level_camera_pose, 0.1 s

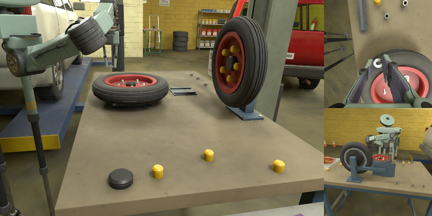R -238 212 1140, 0 100 1, 98 0 19, 24. Base. Camera 357, 1 35 93, 100 -3 0
R440553535500600501598500519024 B500500500

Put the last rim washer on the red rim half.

R445550523500600500598500520019
